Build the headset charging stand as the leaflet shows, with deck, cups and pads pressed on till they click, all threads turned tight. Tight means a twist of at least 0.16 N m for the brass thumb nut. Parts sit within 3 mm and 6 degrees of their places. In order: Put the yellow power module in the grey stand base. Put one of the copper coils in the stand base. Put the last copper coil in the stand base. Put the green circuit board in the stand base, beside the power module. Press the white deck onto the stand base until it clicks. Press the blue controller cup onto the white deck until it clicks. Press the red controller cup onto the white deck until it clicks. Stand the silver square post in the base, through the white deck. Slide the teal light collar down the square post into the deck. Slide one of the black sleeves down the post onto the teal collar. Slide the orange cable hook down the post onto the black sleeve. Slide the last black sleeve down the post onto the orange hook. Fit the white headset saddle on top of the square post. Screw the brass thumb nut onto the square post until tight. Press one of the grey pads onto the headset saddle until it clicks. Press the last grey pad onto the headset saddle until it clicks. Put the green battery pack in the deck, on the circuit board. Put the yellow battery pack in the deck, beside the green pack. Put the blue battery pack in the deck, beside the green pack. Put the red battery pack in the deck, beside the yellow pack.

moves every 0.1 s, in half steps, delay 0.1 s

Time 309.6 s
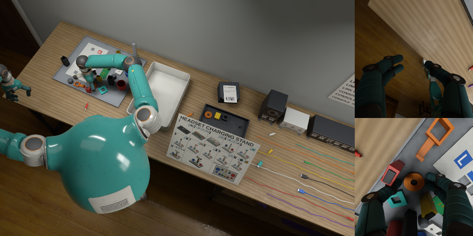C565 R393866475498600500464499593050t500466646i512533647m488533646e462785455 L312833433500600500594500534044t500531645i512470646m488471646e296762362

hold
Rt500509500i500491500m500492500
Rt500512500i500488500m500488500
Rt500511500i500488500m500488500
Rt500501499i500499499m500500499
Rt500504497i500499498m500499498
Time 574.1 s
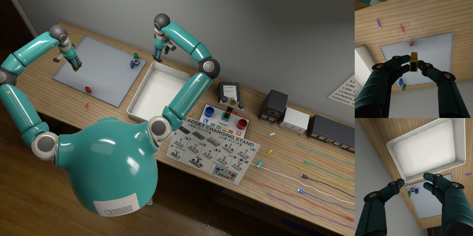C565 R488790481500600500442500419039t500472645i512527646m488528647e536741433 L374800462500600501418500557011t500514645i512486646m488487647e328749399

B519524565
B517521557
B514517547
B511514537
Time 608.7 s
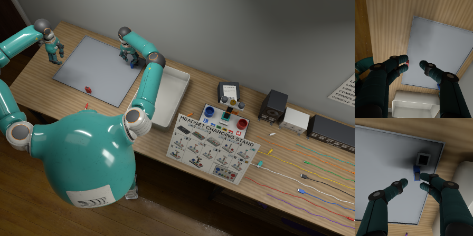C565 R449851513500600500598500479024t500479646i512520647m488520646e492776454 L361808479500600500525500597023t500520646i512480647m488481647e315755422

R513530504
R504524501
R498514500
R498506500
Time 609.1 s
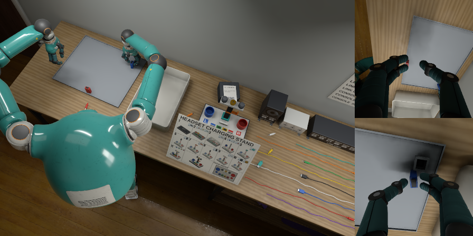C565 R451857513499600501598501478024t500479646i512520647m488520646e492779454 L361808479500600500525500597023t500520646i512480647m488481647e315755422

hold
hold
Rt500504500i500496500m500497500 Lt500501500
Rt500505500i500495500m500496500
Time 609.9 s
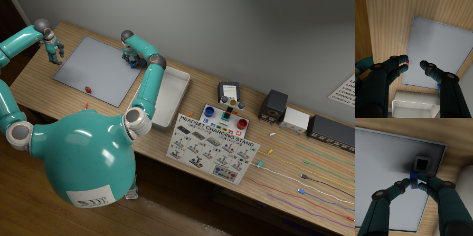C565 R451857513499600502598501478013t500485646i512515647m488516647e492779454 L361808479500600500525500597024t500521646i512480647m488481647e315755422

Rt500504498i500497498m500498499
R500500500t500509496i500493497m500495498
Rt500514494i500490496m500492497
Ri500490496m500491496
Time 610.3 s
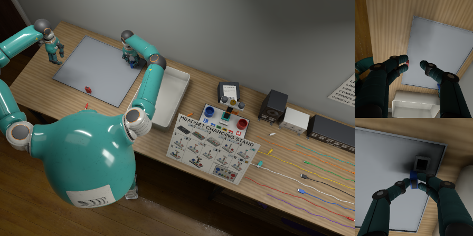C565 R451857513499600502598501478011t500486645i512514647m488515646e492779454 L361808479500600500525500597024t500521646i512480647m488481647e315755422

R500496500i500489496
R500484500
R500468500m500491497
R503448496500504500500
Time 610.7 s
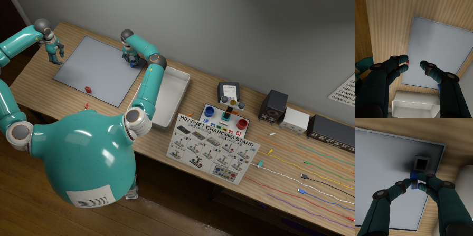C565 R451854513499600502598501478011t500486645i512514646m488515646e493777454 L361808479500600500525500597024t500521646i512480647m488481647e315755422

R506434489500512500500
R520428469500534500500
R531432447498556500500
R540438434498568500500e571444465
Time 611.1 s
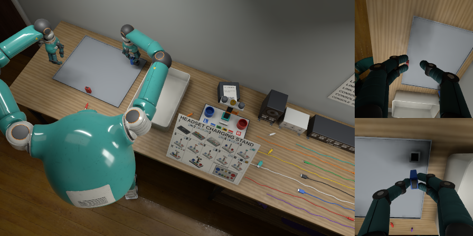C565 R455839507499600502590501456011t500486645i512514646m488515646e502767450 L361808479500600500525500597024t500521646i512480647m488481647e315755422

R540442432498570500500 L502504498
R540442432498572500500 L514520492
R540446432498572500500 L529542483
R540444432498572500500 L547564472500502500500
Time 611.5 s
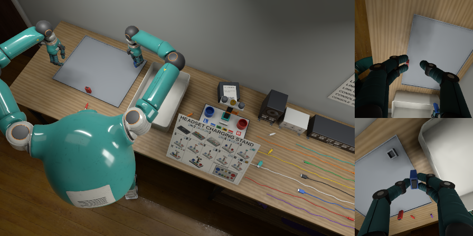C565 R463827492500600501555501417011t500486645i512514646m488515646e517757441 L364813477500600500525500597024t500521646i512480647m488481647e315757422

R540442432498572500500 L561582464
R540442432498572500500 L568594461
R540444432498572500500 L570598459
R538446431498572498500 L568598461500502498500
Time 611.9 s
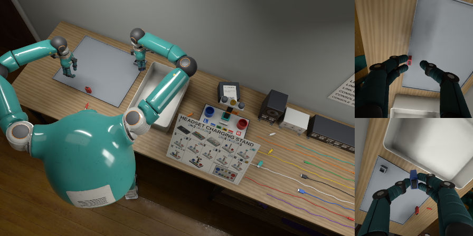C565 R472815477499600500505500400011t500486645i512514646m488515646e528751429 L378832469500600500526500597024t500521646i512480647m488481647e319766426

R537454437498566498500e538476446 L559592463
R526484454498550500500 L539580476
R515516472500530500500 L518560489
R508526487498514500500 L505542495
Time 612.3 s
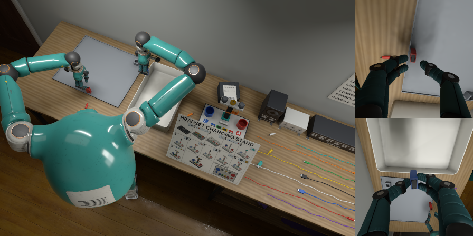C565 R477811466500600500468500405011t500486645i512514646m488515646e535748420 L387850463500600500526500596024t500521646i512480647m488481647e324775429

hold
hold
hold
hold
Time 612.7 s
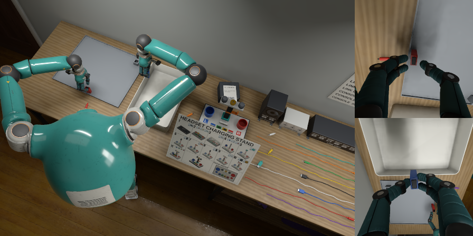C565 R478812466500600500466500406011t500486645i512514646m488515646e535748420 L387851464500600500526500596024t500521646i512480647m488481647e324776429

hold
L500516500500502502500
L502530500500504502500
L502532500
L500524502500502500500
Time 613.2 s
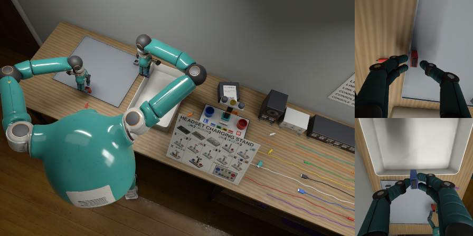C565 R478812466500600500466500406011t500486645i512514646m488515646e535748420 L388855464499600500528500596024t500521646i512480647m488481647e325778429

L500514500
L500506500
hold
hold
Lt500495500i500505500m500505500
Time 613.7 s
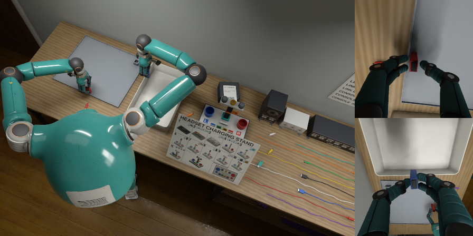C565 R478812466500600500466500406011t500486645i512514646m488515646e535748420 L387858464499600500529500596024t500521646i512480647m488481647e326780429

Lt500494500i500506500m500506500
Lt500494500i500506500m500506500
Lt500494500i500507500m500506500
Lt500499499i500504499m500502499
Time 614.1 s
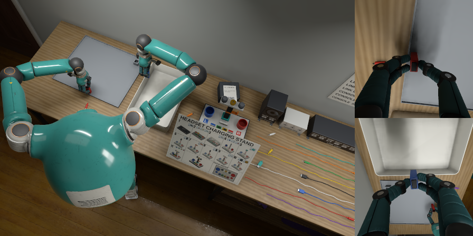C565 R478812466500600500466500406011t500486645i512514646m488515646e535748420 L387858464500600500529500596013t500516646i512486648m488486648e326780429

Lt500495498i500505498m500505498
L500500500t500489495i500508496m500508496
Lt500485494i500510496m500510496
L500496500
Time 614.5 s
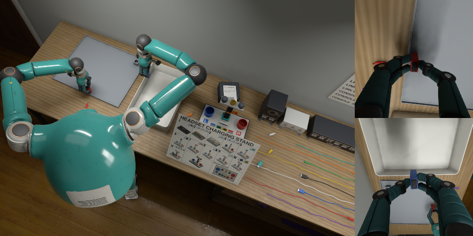C565 R478812466500600500466500406011t500486645i512514646m488515646e535748420 L387858464500600500529500596011t500515645i512487647m488487647e326780429

L500484500i500510496m500510496
L498466500500498500500
L490448500500490500500
L477430502500480500500
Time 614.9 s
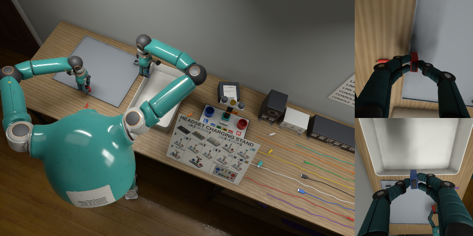C565 R478812466500600500466500406011t500486645i512514646m488515646e535748420 L386851464499600500526500597011t500515645i512487647m488487647e324776429

L467410501500470500500
L455394501500460500500
L451388500500454500500e462432475
L451388500498454500500
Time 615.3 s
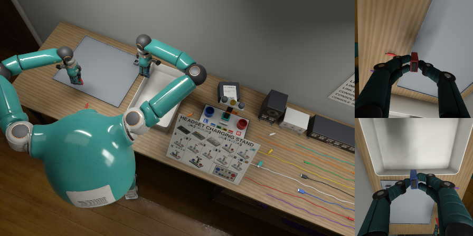C565 R478812466500600500466500406011t500486645i512514646m488515646e535749420 L378829464500600501498499600011t500515645i512487647m488487647e316763424

L451388500498454500500
L453382502500454500500
L453394500500458500500
L457406501498460500500
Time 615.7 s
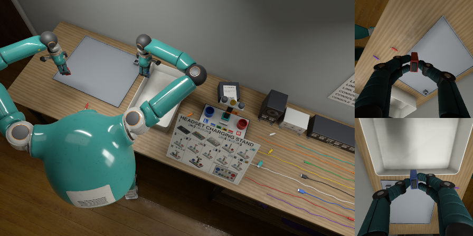C565 R478812466500600500466500406011t500486645i512514646m488515646e536749420 L368805464501600501465500594011t500515645i512487647m488487647e310751417

L467450501498470502500
L480494501500480502500
L490510500500490500500
hold
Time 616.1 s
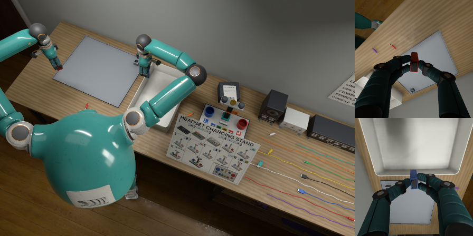C565 R478812466500600500466499406011t500486645i512514646m488515646e536749420 L363800463500600500450500587011t500515645i512487647m488487647e308749414

hold
hold
hold
B498498500
Rm500490496 B495494499
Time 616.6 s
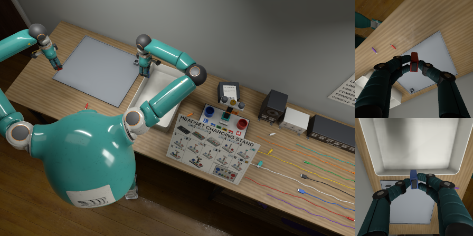C565 R478812466500600500466500406011t500486645i512514646m488515646e536749420 L363800463501600500450500587011t500515645i512487647m488487647e308749414

B492490499
B488486499
R502500498 B485483499
B482479499
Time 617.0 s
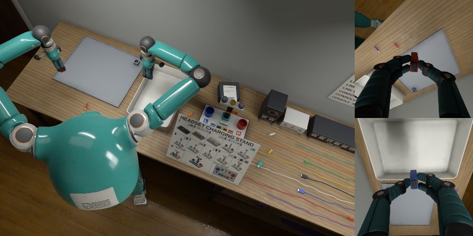C565 R485812462500600500466500406011t500486645i512514646m488515646e542749416 L370800460501600500450500587011t500515645i512487647m488487647e314749411

B479476499
B477473499
B474470499
B472467498
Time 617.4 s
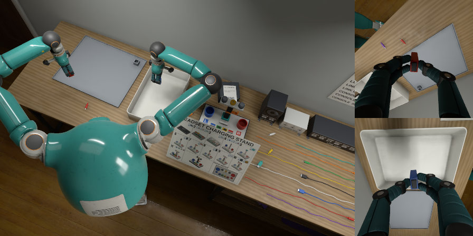C565 R498812454500600500465500406011t500486645i512514646m488515646e555749408 L383800452501600500451500587011t500515645i512487647m488487647e328749403

B470465498
B469464498
B468463498
B468462498
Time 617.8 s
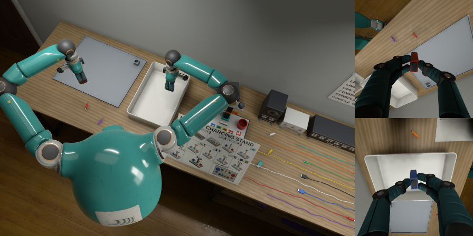C565 R516812442500600500465500406011t500486645i512514646m488515646e573749396 L401800442501600500451500587011t500515645i512487647m488487647e346749393

B467462498
B467462498
B467462498
B468462498
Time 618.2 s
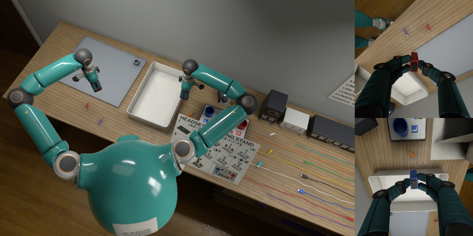C565 R536812430500600500464500407011t500486645i512514646m488515646e593749384 L421800430501600500452500588011t500515645i512487647m488487647e365749382

B469464498
B471466498
B472468498
B474470499
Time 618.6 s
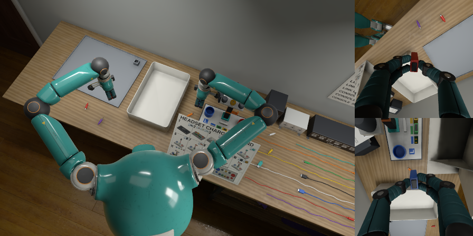C565 R553812419500600500464500407011t500486645i512514646m488515646e610749372 L438800420501600500452500588011t500515645i512487647m488487647e382749372

B477473499
B480476499
B482479499
B485483499
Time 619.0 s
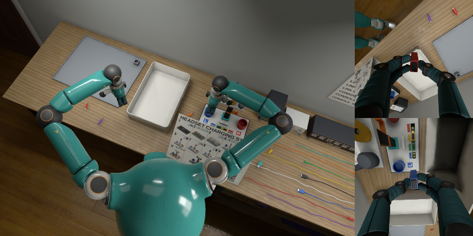C565 R565812412500600500463500407011t500486645i512514646m488515646e622749364 L450800413500600500452500588011t500515645i512487647m488487647e394749365

B488487499
B492490499
B495494500
hold
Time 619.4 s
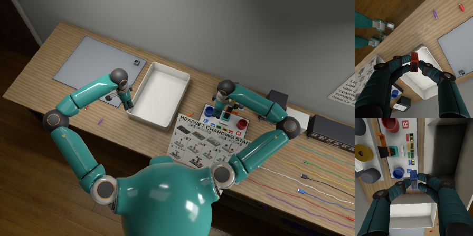C565 R571812408500600500463500407011t500486645i512514646m488515646e627749361 L456800409500600500453500588011t500515645i512487647m488487647e399749362

hold
hold
hold
hold
